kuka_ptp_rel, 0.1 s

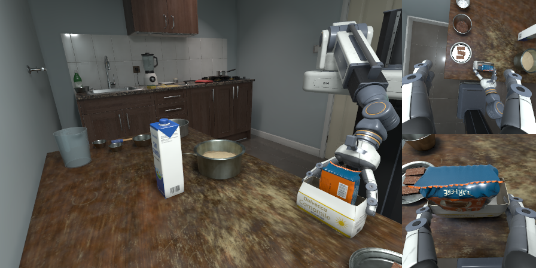R joints -40 62 69 -53 -36 166, 555 111 60, 72 0 -69, 1 -100 1, 126, tips 0 -75 145, 12 71 147, -12 75 146. L joints 19 110 28 14 -88 78, 552 277 391, 42 -12 -90, 4 -99 15, 126, tips 0 75 145, 12 -74 147, -12 -74 147. Torso joints 701. Camera 1067 316 380, -49 -81 -32, -85 53 -4

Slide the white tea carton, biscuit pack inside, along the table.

R: PTP_REL {A1 0.02, A2 -0.06, A3 1.2, A4 -0.05, A5 0.05, A6 0.06}
R: GRIP(115.9)
